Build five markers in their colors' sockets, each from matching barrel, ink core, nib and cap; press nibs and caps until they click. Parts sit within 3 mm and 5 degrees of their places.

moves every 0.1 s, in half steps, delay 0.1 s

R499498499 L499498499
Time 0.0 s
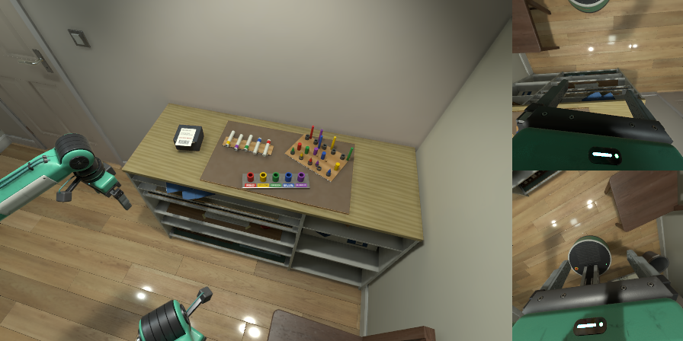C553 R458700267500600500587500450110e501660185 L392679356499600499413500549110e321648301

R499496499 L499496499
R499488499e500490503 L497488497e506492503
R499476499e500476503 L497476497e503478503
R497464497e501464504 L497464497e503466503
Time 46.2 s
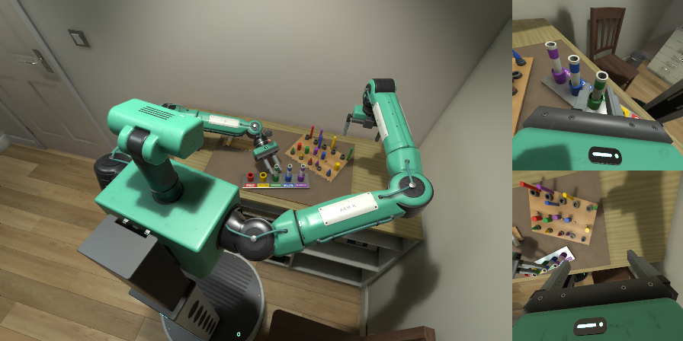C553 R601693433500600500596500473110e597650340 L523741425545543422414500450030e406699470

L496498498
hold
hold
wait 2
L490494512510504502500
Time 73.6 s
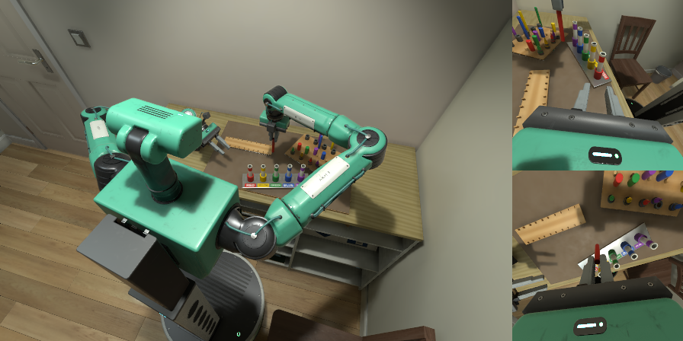C553 R517711446501600501591500459011e580647377 L467729446574544449444499417030e336692457

R419474430e484476509
R419474430e480474513
R425478433e478476515
R447492451e482486513
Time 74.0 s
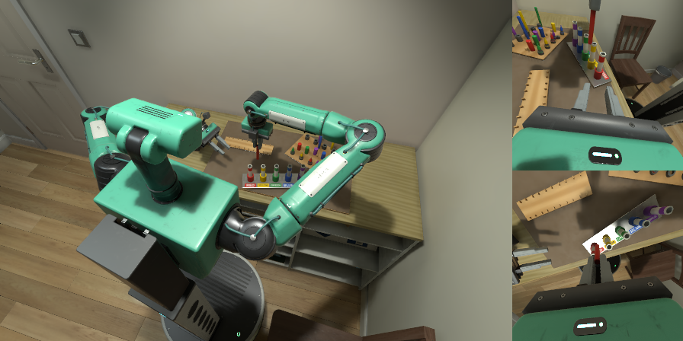C553 R500706432501600501591500459011e577641378 L467729446574544449444499417030e336692457

R470508470
R488508487
hold
hold
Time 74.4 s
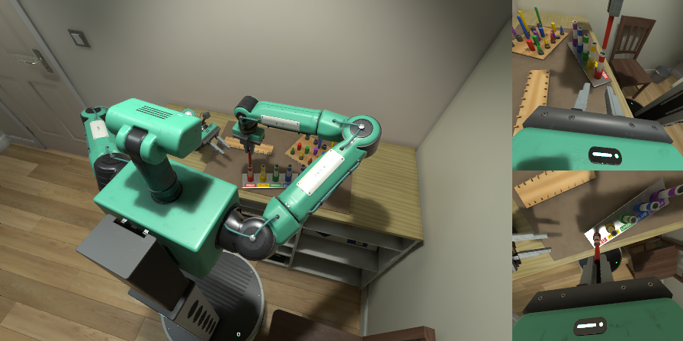C553 R494706427500600501591500459011e574639380 L467729446574544449444499417030e336692457

hold
R500508497499500501500
R499518499
R499522499
R500522497
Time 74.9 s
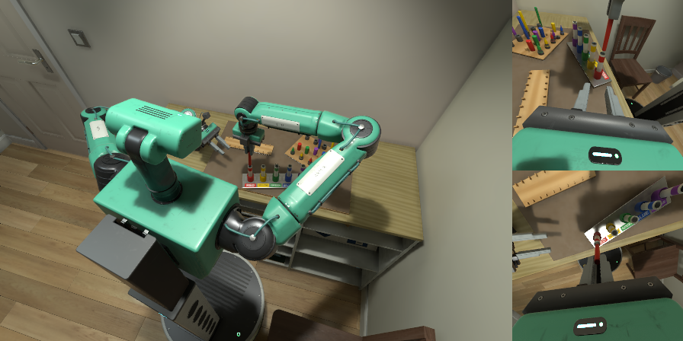C553 R493708427500600500591500459011e574640381 L467729446574544449444499417030e336692457

R500532497
R500548497
R500562497
R500566497e499530514
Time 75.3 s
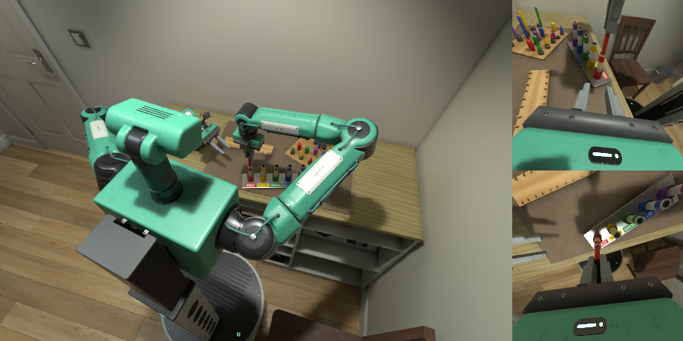C553 R493716427500600500591500459011e574644383 L467729446574544449444499417030e336692457

R502556496
R502540496
R500522497
hold
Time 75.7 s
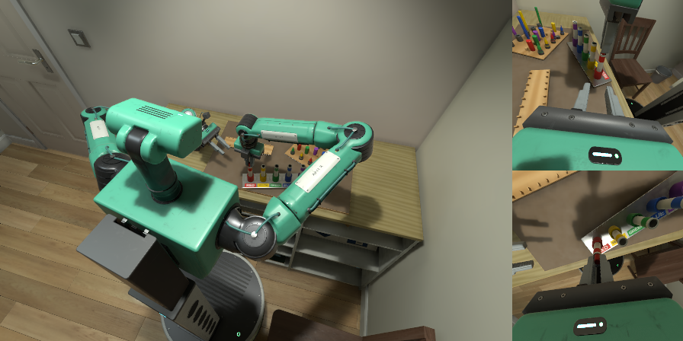C553 R493728427500600500591500459011e574650385 L467729446574544449444499417030e336692457

hold
hold
R501498499501500501515
hold
R502498496
